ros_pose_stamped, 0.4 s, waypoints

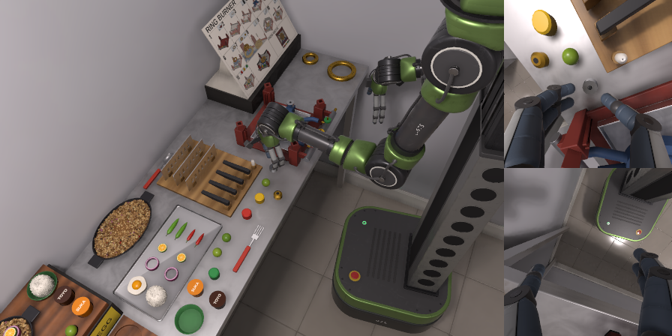R 214 -282 867, 1 0 -100, -35 94 -1, 126, tips 0 -74 145, 12 73 147, -12 73 146. L 500 81 909, -11 10 -99, 68 -72 -15, 38, tips 0 28 145, 12 -27 146, -12 -28 146. Base. Camera 212 880 2011, 25 -54 -80, -95 -30 -9
right_pose: {position: {x: 0.2144, y: -0.2818, z: 0.8672}, orientation: {x: -0.176, y: 0.984, z: -0.002, w: 0.007}}
right_gripper: {position: 0.1261}
right_thumb: {thumb_x: 0.0000, thumb_y: -0.0737, thumb_z: 0.1452}
right_index: {index_x: 0.0115, index_y: 0.0730, index_z: 0.1465}
right_middle: {middle_x: -0.0115, middle_y: 0.0733, middle_z: 0.1463}
left_pose: {position: {x: 0.4996, y: 0.0806, z: 0.9087}, orientation: {x: -0.926, y: -0.369, z: 0.033, w: 0.067}}
left_gripper: {position: 0.0380}
left_thumb: {thumb_x: 0.0000, thumb_y: 0.0279, thumb_z: 0.1454}
left_index: {index_x: 0.0115, index_y: -0.0268, index_z: 0.1463}
left_middle: {middle_x: -0.0115, middle_y: -0.0276, middle_z: 0.1462}
base: {forward: 0.0000, left: 0.0000, turn_left: 0.000}

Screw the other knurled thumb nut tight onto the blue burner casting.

right_pose: {position: {x: 0.2146, y: -0.2824, z: 0.8669}, orientation: {x: -0.176, y: 0.984, z: -0.002, w: 0.007}}
right_thumb: {thumb_x: 0.0000, thumb_y: -0.0743, thumb_z: 0.1451}
right_index: {index_x: 0.0115, index_y: 0.0736, index_z: 0.1466}
right_middle: {middle_x: -0.0115, middle_y: 0.0736, middle_z: 0.1464}
left_pose: {position: {x: 0.4996, y: 0.0806, z: 0.8907}, orientation: {x: -0.921, y: -0.382, z: 0.028, w: 0.067}}
left_gripper: {position: 0.0377}
left_thumb: {thumb_x: 0.0000, thumb_y: 0.0278, thumb_z: 0.1454}
left_index: {index_x: 0.0115, index_y: -0.0274, index_z: 0.1463}
left_middle: {middle_x: -0.0115, middle_y: -0.0275, middle_z: 0.1463}
base: {forward: 0.0003, left: 0.0006, turn_left: 0.000}
